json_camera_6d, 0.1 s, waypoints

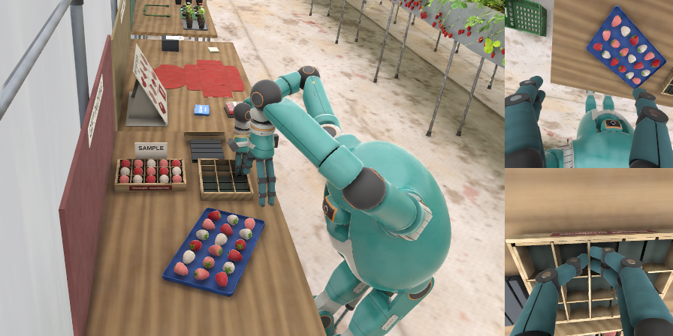R -50 12 1972, -7 90 43, 17 44 -88, 0, tips 0 -7 145, 12 8 146, -12 7 147. L 10 39 1289, -9 86 50, -32 -50 81, 126, tips 0 75 145, 12 -74 147, -12 -74 147. Camera 1027, 8 -86 -50
{"right": {"position": [-0.050, 0.012, 1.972], "rotation": [0.983, -0.012, 0.183, 0.170, 0.437, -0.883], "gripper": 0.000, "thumb": [0.000, -0.007, 0.145], "index": [0.012, 0.008, 0.146], "middle": [-0.012, 0.007, 0.147]}, "left": {"position": [0.010, 0.039, 1.289], "rotation": [-0.942, 0.090, -0.324, -0.325, -0.495, 0.806], "gripper": 0.126, "thumb": [0.000, 0.075, 0.145], "index": [0.012, -0.074, 0.147], "middle": [-0.012, -0.074, 0.147]}}

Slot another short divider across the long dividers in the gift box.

{"right": {"position": [-0.050, 0.011, 1.972], "rotation": [0.983, -0.011, 0.182, 0.168, 0.436, -0.884], "gripper": 0.000, "thumb": [0.000, -0.009, 0.145], "index": [0.012, 0.009, 0.146], "middle": [-0.012, 0.008, 0.147]}, "left": {"position": [0.010, 0.039, 1.290], "rotation": [-0.942, 0.090, -0.323, -0.324, -0.495, 0.806], "gripper": 0.126, "thumb": [0.000, 0.075, 0.145], "index": [0.012, -0.074, 0.147], "middle": [-0.012, -0.074, 0.147]}}
